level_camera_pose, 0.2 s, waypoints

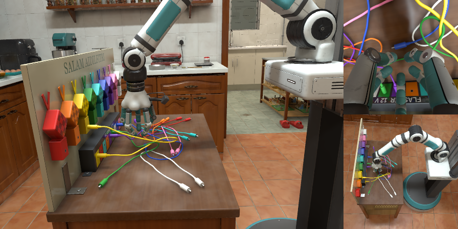R -127 314 877, -2 100 8, -91 2 -42, 33, tips 0 -24 147, 23 -8 146, 14 19 146, -14 20 147, -24 -8 146. Base. Camera 1184, -1 28 96, 100 4 0
R468579469498600508409502458033t500500500i500500500m500500500r500500500l500500500 B500500500

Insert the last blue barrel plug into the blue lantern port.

R468580469498600508409502458033t500500499i501500500m501500500r499500500
